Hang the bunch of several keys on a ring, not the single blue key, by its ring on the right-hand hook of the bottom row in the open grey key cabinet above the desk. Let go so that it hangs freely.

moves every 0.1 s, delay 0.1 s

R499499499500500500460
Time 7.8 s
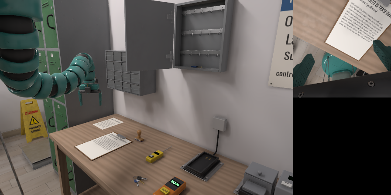C515 R411589536500600500600500501110e414532481

R504504495501499500460
R510511489503496499460e526515487
R518517479503493499464e542522478
R523520469503490499500
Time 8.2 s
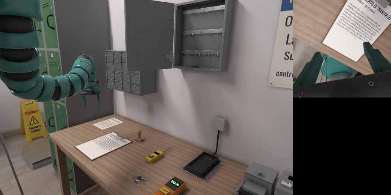C515 R416594531501600503600499506062e424537476

R528520462503489499500
R530518457502487499500
R532516455501487500500
R533514454500487500500
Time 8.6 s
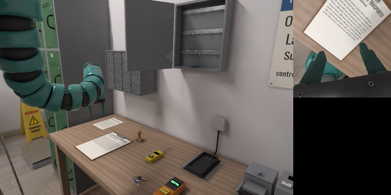C515 R429602515502600507597496523062e444542459

R532513454500487499500e537514458
R530512455499488499500e530519459
R531511457499488500500e526521459
R533511457499488500500e523518458
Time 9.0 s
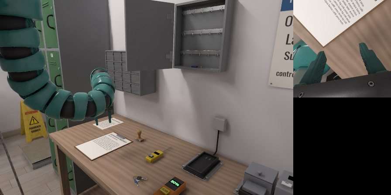C515 R442607497502600506591495540062e458549441

R533512456498488499500e519515456
R533514455498489499500
R533516455498489500500e514512454
R534517456498489500500e511512455
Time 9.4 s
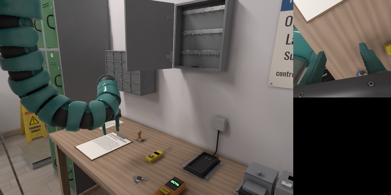C515 R456613478502600505583496555062e465554422

R533519458498490500500e507513458
R533522458498491499500e505511460
R532525459498491500500e502514463
R533527462498492500500e499517467
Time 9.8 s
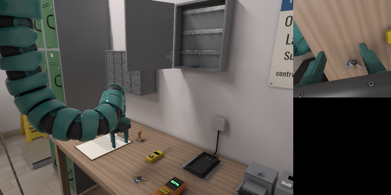C515 R471623461502600502575497566062e467560405

R531530465499493500500e497520472
R530535467499494500500e498517476
R528536470499496500500e497518482
R523532478e496518489
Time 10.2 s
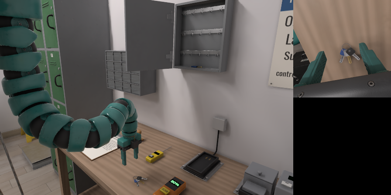C515 R484637447500600501569499573062e466567394

R517528483500499500500
R511521489
R507514493
R502506497
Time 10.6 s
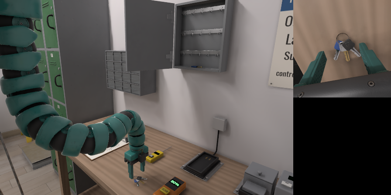C515 R489647442500600501568500573062e466572392

R500501499
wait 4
R499499500
hold
hold
R499499500500500500497
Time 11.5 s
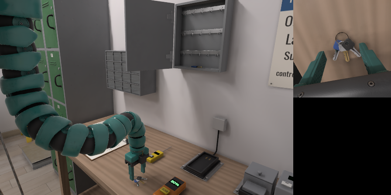C515 R490647442500600501568500573062e466572392

R499502500
R499504500
R500505501
R500505501499500500500
R500505501
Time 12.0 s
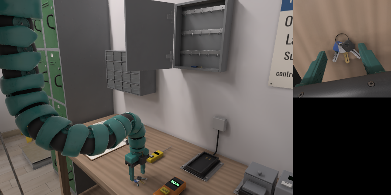C515 R490649442500600500568500573059e465573394

R500505501
R499504501
R499504500
R499505500
